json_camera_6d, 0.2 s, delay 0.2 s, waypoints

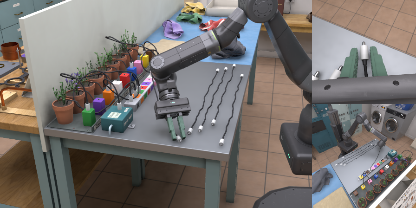R 72 101 1226, 19 90 -40, -97 12 -19, 20. Base. Camera 640, -3 -90 -43
{"arm": {"position": [0.072, 0.101, 1.226], "rotation": [0.125, -0.424, -0.897, -0.974, 0.122, -0.193], "gripper": 0.020}, "base": [0.000, 0.000, 0.000]}

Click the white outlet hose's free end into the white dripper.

{"arm": {"position": [0.071, 0.102, 1.227], "rotation": [0.123, -0.421, -0.899, -0.974, 0.123, -0.191], "gripper": 0.000}, "base": [0.000, 0.000, 0.000]}
